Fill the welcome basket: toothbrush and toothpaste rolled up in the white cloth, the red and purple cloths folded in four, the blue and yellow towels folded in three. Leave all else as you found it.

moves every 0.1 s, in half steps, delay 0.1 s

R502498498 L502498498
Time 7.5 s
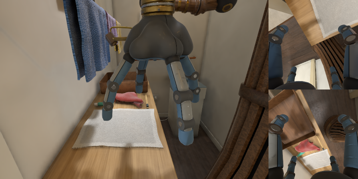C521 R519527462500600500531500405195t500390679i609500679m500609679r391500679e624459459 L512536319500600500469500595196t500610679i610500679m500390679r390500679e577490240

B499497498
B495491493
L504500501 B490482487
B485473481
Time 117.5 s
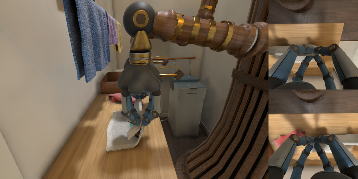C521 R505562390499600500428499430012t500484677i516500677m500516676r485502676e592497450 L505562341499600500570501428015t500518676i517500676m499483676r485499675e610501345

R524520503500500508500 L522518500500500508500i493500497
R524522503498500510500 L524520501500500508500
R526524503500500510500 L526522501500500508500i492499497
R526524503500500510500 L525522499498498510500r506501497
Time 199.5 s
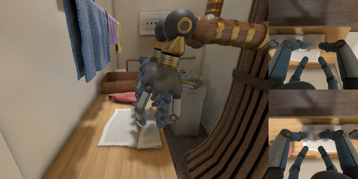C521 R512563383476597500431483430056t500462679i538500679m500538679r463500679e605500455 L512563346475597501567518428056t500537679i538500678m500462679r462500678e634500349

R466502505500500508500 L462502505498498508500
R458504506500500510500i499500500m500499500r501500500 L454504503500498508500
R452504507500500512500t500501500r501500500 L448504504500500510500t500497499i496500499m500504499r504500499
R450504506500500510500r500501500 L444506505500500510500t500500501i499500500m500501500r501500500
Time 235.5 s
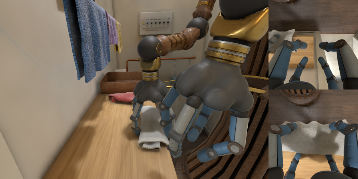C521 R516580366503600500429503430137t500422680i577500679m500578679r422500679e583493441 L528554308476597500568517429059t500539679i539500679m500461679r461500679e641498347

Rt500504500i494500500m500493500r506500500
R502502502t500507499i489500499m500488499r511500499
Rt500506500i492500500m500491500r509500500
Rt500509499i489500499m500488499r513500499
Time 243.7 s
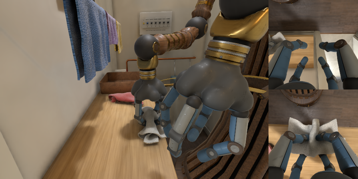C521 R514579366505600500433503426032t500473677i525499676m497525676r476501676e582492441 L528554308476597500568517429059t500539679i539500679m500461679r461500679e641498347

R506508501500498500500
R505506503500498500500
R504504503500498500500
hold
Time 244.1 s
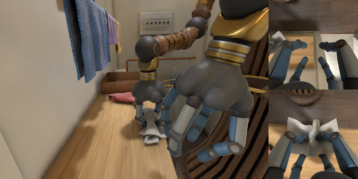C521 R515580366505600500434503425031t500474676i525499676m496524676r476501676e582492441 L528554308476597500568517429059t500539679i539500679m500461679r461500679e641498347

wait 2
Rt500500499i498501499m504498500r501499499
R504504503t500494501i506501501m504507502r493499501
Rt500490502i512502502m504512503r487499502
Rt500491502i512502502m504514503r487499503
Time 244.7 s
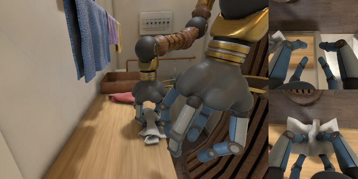C521 R515580366505600500434503425040t500468677i530499677m498527676r471500677e582492441 L528554308476597500568517429059t500539679i539500679m500461679r461500679e641498347

Rt500493502i510502503m503514504r489499503
R504504503i509501502m502514504r491500502
Ri509501502m502515504r491500502
Rt500498500i508501501m501515504r491500501
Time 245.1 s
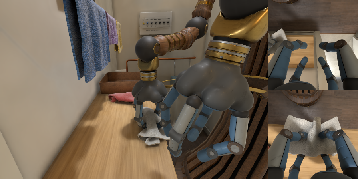C521 R515580365504600500434503425056t500461679i541500679m501537677r459500679e582492441 L528554308476597500568517429059t500539679i539500679m500461679r461500679e641498347

R503508505t500496500i508501501m501517504r491500501
Rt500497499m500516503r497500499
R504508503t500496500i508500500m500519503
Rt500497500m499518503
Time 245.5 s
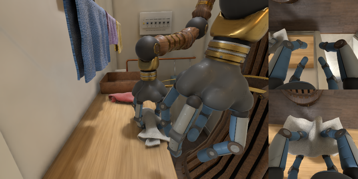C521 R515580366504600499434502425065t500457679i546501679m501542677r454500679e582492441 L528554308476597500568517429059t500539679i539500679m500461679r461500679e641498347

R504508503t500495500i508500500m499520503r499500500
Ri507500500m499519503r498500500
R504508503t500495500i507500500m498520503r496500500
Rt500496500i506499500m498519503r496500500
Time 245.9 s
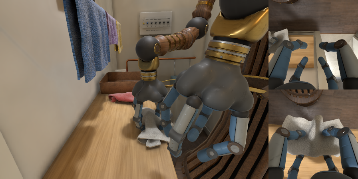C521 R515580366504600499434502425081t500451679i554501678m501552677r452500679e582492442 L528554308476597500568517429059t500539679i539500679m500461679r461500679e641498347

R504508503t500495500i505499500m498519503r495500500
Rt500495500i505499500m498518503r495500500
R504510503504500501500t500496500i501500500m498518503r496500500
Rt500496500m498519503r495500500
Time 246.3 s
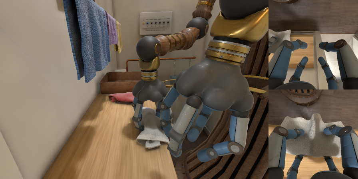C521 R515580366503600499434501425091t500446679i559500679m500557678r447500679e583493442 L528554308476597500568517429059t500539679i539500679m500461679r461500679e641498347

Rt500496500m498519503r496500500
Rt500495500i501500500m499519503r496500500
Rt500496500m499518502r496500500
Rt500496500i503500500m499518502r496500500
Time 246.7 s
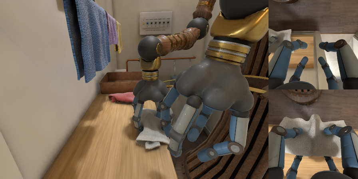C521 R515580366502600498434500425102t500441679i559500679m500563678r442500679e584493442 L528554308476597500568517429059t500539679i539500679m500461679r461500679e641498347

Rt500497500i504500500m499517502r496500500
Rt500497500m499516502r496500500
R504510503504502499500t500496500i504500500m499516501r495500500
Rt500496500i504500500m500515501
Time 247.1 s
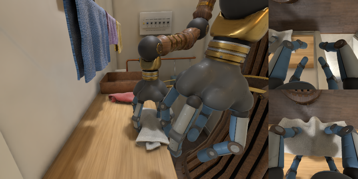C521 R515580366501600498434499425113t500437679i563500678m499570679r437500679e584493443 L528554308476597500568517429059t500539679i539500679m500461679r461500679e641498347

Rt500494500i505500500m500515501r495500500
hold
R504508503t500492500i505500500m500514501r495500500
Rm500512500r496500500
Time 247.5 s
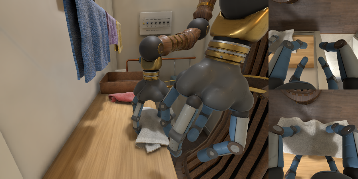C521 R515580365501600498433499425128t500429679i568500678m499577679r432500679e584493443 L528554308476597500568517429059t500539679i539500679m500461679r461500679e641498347

R505510503t500492500i506500500m500513500r494500500
Rt500497500m500511500
Rt500497500i506500500m501511500r495500500
Rt500498500i505500500r495500500
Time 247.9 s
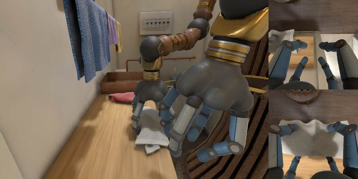C521 R516580366500600498433499425137t500425679i573500679m499582679r427500679e585494443 L528554308476597500568517429059t500539679i539500679m500461679r461500679e641498347

Rt500496500i505500500m501510500r495500500
Rm501508500r496500500
Rm501506500
Rm501504500
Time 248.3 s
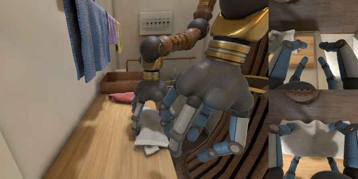C521 R516580366500600498433499426145t500421679i578500679m500585678r422500679e585494443 L528554308476597500568517429059t500539679i539500679m500461679r461500679e641498347

Rm501502501
Rm501501501
Rm501500501
Rm501499501
R503506505t500502500i495500500m500496501r505500500 Lt500501500i501500500m500499500r499500500
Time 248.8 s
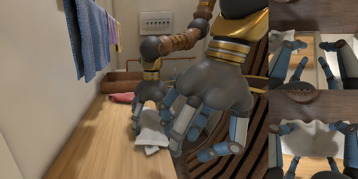C521 R515580365500600498433499426144t500421679i578500679m500584678r422500679e585494443 L528554308476597500568517429059t500539679i539500679m500461679r461500679e641498347

R503500505t500507500i488500500m500488501r511500500 L501500504
R503494505t500512500i481500499m500480500r518500499 L499500506t500501500i502500500m500499500r498500500
R504488503t500515499i480500498m500476499r520500498 L498502508500500498500t500501500
R504482503505500497500t500499500i506500500m500501500r495500500 L500502510t500501500m500499500
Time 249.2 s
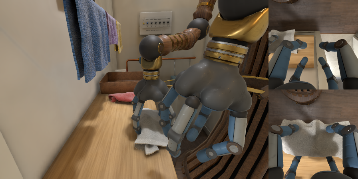C521 R516578366502600500433501425111t500435678i558500677m500566678r441500678e584493443 L527555309477597500568516429061t500540679i541500679m500460679r459500679e641498347

R501478504505500497500t500499500i506500501m500499500r495500501 L499504514500500498500
R501476504t500499501i507500501 L497504516500500498500t500501500m500499500r499500500
R502480502502502498500t500499500i504500500m499500500r496500500 L497504516500500498500
R502486502t500500501i502500500m500499500r499500500 L497506516499500496500t500502500i502500500m500498500r498500500
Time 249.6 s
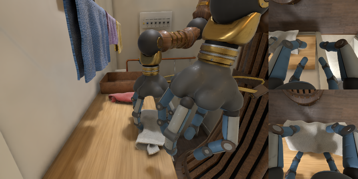C521 R516574366503600501433503426117t500432679i567500679m500569679r432500679e584493442 L527556312478598501568516429063t500541679i541500679m500459679r459500679e640499347

R501490506 L496506520
R502492511500502500500t500503500i497500500m500497500r503500500 L496506522500500498500r498500500
R505492515i496500500m500496500r504500500 L497508526501500496500t500501500
R507494518500502500500t500507499i490500499m500491499r510500499 L498510530501500496500t500502500i502500500m500498500
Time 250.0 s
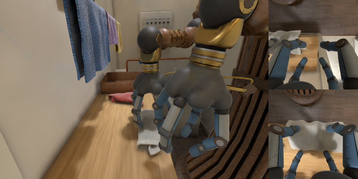C521 R516572368503600502432503427113t500434679i566500678m500566679r434500679e585494443 L525558317481598500569513429067t500543679i543500679m500457679r457500679e638499346

R506494522500502500500t500503500i497500500m500497500r503500500 L497510534499500496500t500501500r499500500
R505494524500504500500t500504500i495500500m500495500r505500500 L497510536499500494500t500502500r498500500
R505494526i499500501m500499501r501500501 L496512538501500494500t500501500
R507496528502502500500t500503500i496500500m500496500r504500500 L496514538501500494500t500502500i502500500m500498500r498500500
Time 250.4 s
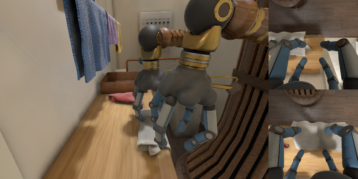C521 R517571373503600501430503428104t500438679i561500678m500561679r439500679e588495446 L525561324485599500569511429070t500545679i545500680m500456679r455500679e637499346

R507496528502502500500t500507498i490500498m500490498r510500498 L496512538499500494500t500501500
R507496526500502500500t500504500i496500500m500495500r504500500 L494512538499500496500t500501500r499500500
R507496524500502500500t500503500i497500500m500496500r504500500 L496512538501500496500t500501500r499500500
R506498522t500506500i493500500m500493499r507500499 L496512538501500494500t500502500i502500500m500498500r498500500
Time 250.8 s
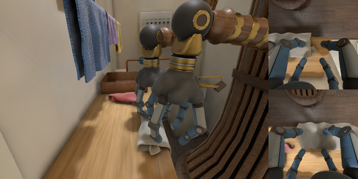C521 R518570379503600502429504429091t500444678i555500678m500555678r446500678e591497449 L524564333490599500570507429073t500547679i546500680m500454679r454500679e635500346

R505498517500502500500t500503501i499500501m500499501r501500501 L495512536499500494500
R507498516t500502500i497500500m500496500r504500500 L495512534499500494500
R508500512t500500501i501500501m500501501r498500501 L496510532501500496500
R507500507t500502500i499500500m500499500r501500500 L494510531501500496500
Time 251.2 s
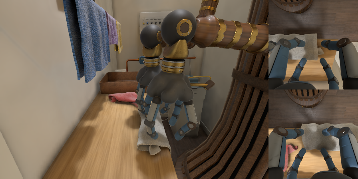C521 R519571381503600502429504430085t500447679i552500678m500551679r449500679e594497451 L522567339494600500570504429076t500548679i548500680m500452679r452500679e631500346

R507500507t500503499i496500499m500496499r504500499 L494512531501500494500i500500499
R507502507500500502500t500502500i498500500m500498500r501500500 L496510532501500494500
R507506506t500503500i497500500m500497500r503500500 L496510532501500496500
R507506506502500502500t500506498i493500498m500492498r508500498 L494510527499502496500t500501500i501500500m500499499r499500500
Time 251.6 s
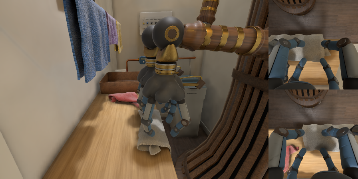C521 R520571382503600502429503430080t500450679i549500678m500549678r451500678e595498452 L521570346498600500570502429076t500548679i548500679m500452679r452500679e627501346

R507506506t500501500i499500500m500499500r501500500 L496510520
R505506503m500502501r498500501 L498510512500500498500
R504506501 L501512506
R504508501i502501501 L501514504m500496502
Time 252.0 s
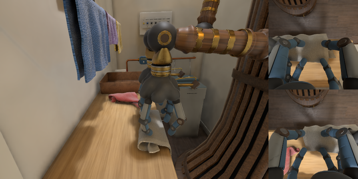C521 R521573383502600502429503430076t500451679i547499678m500547678r452500679e596498452 L520572349500600500570501429074t500549679i548500679m501456677r451500679e625501346

R504512501i502501501 L502516502
R502514500i502501501 L502518502m498492503
R500512500 L502514502m499496501
R502510500 L504512503i501499500
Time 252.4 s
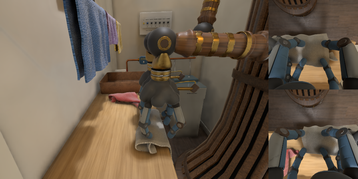C521 R521576383502600502429503430078t500451679i549500679m500548679r451500679e596498452 L520575349499600501570501429077t500549679i548500679m500453678r451500679e625501346

R504510501i501501500 L505514503
R502510500500500500500 L506514501i502499500m500495502
Rm501502501 Lm500494503
R502504502m501503501
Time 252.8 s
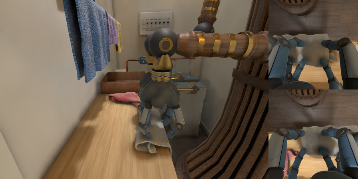C521 R521577383501600501429502430076t500451679i549500679m500547678r451500679e596498452 L520575349498600502570503428076t500549679i549500679m500453677r451500679e625501346

Lm500493504
Rm501504502
Lm500492504
hold
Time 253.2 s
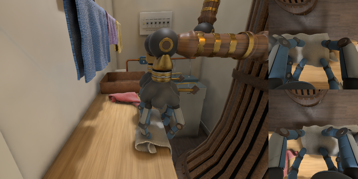C521 R521577383501600501429501430077t500451679i549500679m500547678r451500679e597498452 L520575349498600502570503429076t500549679i549500679m499453678r451500679e625501346

Rm500505501 Lm501491504
R502504500
Ri500501499m500505501 L506514501m502491504
Rm501504502
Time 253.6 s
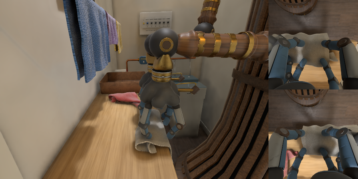C521 R521577383501600501429502430078t500451679i549500679m500548678r451500679e597498452 L520575349497600502570503429077t500549679i549500679m499452678r451500679e625501346

Rm501504502 Li500499501m502491504
Lm503491504
Rm501505502 Lm503491504
hold
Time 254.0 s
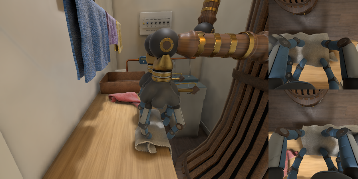C521 R521577383501600501429501430078t500451679i548500678m500549679r451500679e597498452 L520575349497600502570503429078t500549679i549500680m499452679r451500679e625501346

Ri502501501 Lm503491504
hold
Li500500499m502490504
Ri501500500
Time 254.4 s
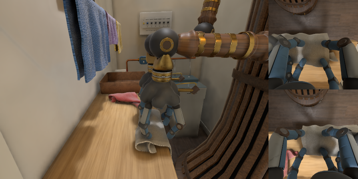C521 R521577383501600501429501430078t500451679i550500679m500549679r451500679e597498452 L520575349497600502570503429079t500549679i548500679m502451679r451500679e626501346

hold
hold
Ri500501500m502505502 Lm497492502
Lm496493502
R502506500502500500500m502506502 L504508499500500498500
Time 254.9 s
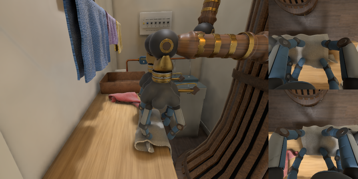C521 R521577383501600501429501430077t500451679i549500679m500548679r451500679e597498452 L520576349498600502570503428080t500549679i548500679m504450680r451500679e625501346

R504508499502500502500 L505506497506500501500m495494501
R508510500503500505500 L505506497507498504500m495494501
R510510502503500507500i500499500m501507502 L507504497507498506500m495495501r500501500
R510510502503500507500m502507502 L508502500503500507500m494496500
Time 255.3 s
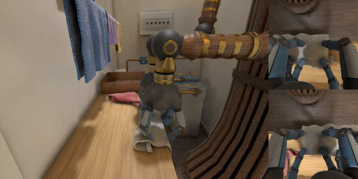C521 R521578383497600501429499430077t500451679i549501679m500548679r451500679e599499454 L521576349495600508570509429081t500549679i549500679m502448680r451499679e629500346

R512512502502498509500i499499500m501503501r501500500 L508502500498500508500t500499500i499500500m495499500r501501499
R514512503502498511500t500503499i495500498m501495499r505500498 L510504500498498510500
R516512503502500511500t500501500i499500500m501499500r501500500 L512504500500498512500m497502500
R518512504502500511500t500502499i496500499m501496499r504500499 L514504501499500514500m498503499
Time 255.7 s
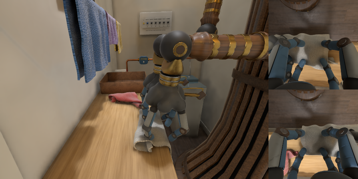C521 R522579383488599501429492430076t500452678i547500678m499548678r454500678e605500456 L522577349488599509569515429082t500548679i548500679m499446680r452500678e635499346

R520512504502500511500t500500501i501500501m502501501r499500501 L514504501499500514500i499500500m500505499r500500501e543492511
R520510504502500511500t500502500i497500500m502496500r503500500 L514506501499500514500m501505499
R518510504502500511500t500505499i493500498m502491498r507500498 L514506501499500514500m502505499
R516508503502498513500t500499500i501500500m502498500r498500500 L514504501500500512500
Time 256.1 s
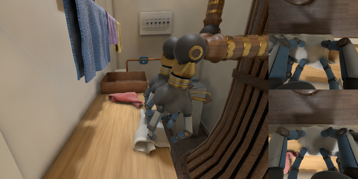C521 R525580383479598501430486430075t500454678i545500678m498549679r455500678e611501458 L525578349478597509567522429078t500548679i547500679m498451679r452500679e644498348

R516506503502498511500t500498501i503500501m502499501r497500501 L512504500500498512500t500499499r501500499
R514504503500500508500m503501501 L510504500500498510500t500499500r501500500
R510504502501500506500r498500501 L510504502501500506500
R508504502 L504500501499500504500
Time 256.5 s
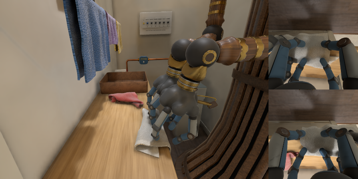C521 R527581383471596502432480429075t500453679i546500679m499547679r454500679e615501460 L527579349470595509565528429074t500547679i547500679m500453679r453500679e650496348

Rm503499501
R504502503m504499501
hold
Rm504499500
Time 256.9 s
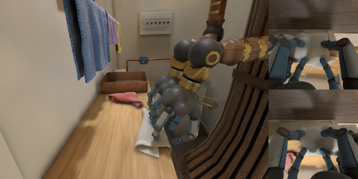C521 R527581383470595502432480429075t500453679i546500679m499547679r453500679e615501460 L527579349469595509565528429074t500547679i547500679m500453679r453500679e651496348

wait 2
R502502502502500500500t500502500i498500500m502497500r502500500 L500500502500500502500t500498500i498500500m500502500r502500500
R500500502t500504499i495500499m501494498r505500499 L498498502498500502500t500497499i497500499m500503499r504500499
R497500504502500502500t500502500i498500500m501497500r503500500 L498496502495498503500t500493498i491500498m500509498r510500497
R495498503t500502499i497500499m500496499r503500499 L495496503495498505500t500496500i496500500m500503500r504500500
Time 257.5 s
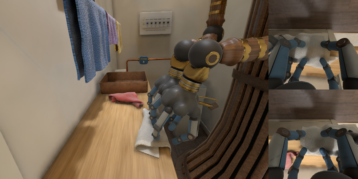C521 R527580382469595502432480429070t500456679i544500678m500545679r456500679e615501460 L526579349469595508565527429070t500545678i545500678m500456678r456500679e651496348

R495496503500500502500t500506499i493500498m500491498r508500498 L493496503495498503500i497500501m500502501
R493494503499500504500t500503500i497500500m500497500r502500500 L493496503495498503500t500499500i499500500m500501500r501500500
R491494502t500503499i496500499m500495499r505500499 L491496502495500503500t500494498i491500497m500509497r509500497
R491492502502500502500t500500501i501500501m500501501r498500501 L491496502495500503500t500499500i499500500m500501500r501500500
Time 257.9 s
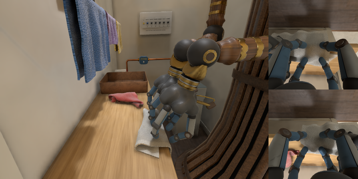C521 R525580383467594502433478429061t500460678i540500678m500540678r461500678e615501460 L524578349466594504565527429061t500541678i540500678m500460678r460500678e651496348

R491492502502500502500t500502499i497500499m499496499r503500499 L489494502495498503500t500497499i496500499m500504499r504500499
R492492500499500504500t500499501i502500501m499502501r498500501 L489496502497498504500t500503501i504500502m500496502r495500502
R490492500499500504500r498500501 L489496502497500504500m500496502
R489492502499500504500 L489496502497500504500
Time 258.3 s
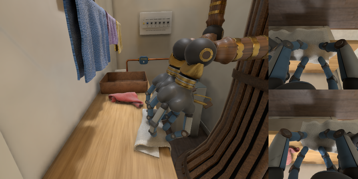C521 R523578383465594502433477429059t500460678i539500678m500539678r461500678e615501460 L521578349464593501565526429057t500539678i538500678m500463678r462500678e650496348

R489494502499500504500 L489496502499498504500t500502501i503500501m500497501
R492498500501500504500i501501501m500501500r499500500 L487498502501500504500t500502501i503500501m500497501
R492498500501500504500 L487498502501500506500i503500501m500497501
R492498500499500504500 L487498502499500506500m500497501
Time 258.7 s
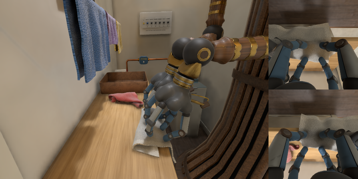C521 R520577383463593502434475429062t500459679i541499679m500541679r459500679e614501460 L518577349461592501564528429061t500541679i540500679m500460679r459500679e649496348

R491500502499500506500t500499500 L487498502499500504500m500497501
R491500502501500506500i502501500m500501500r499500500 L487498502499500504500t500502501i503500501m500496501r499500500
R492498500501500506500t500498500 L487498502499500506500
R492498500 L487498502499500506500m499497500
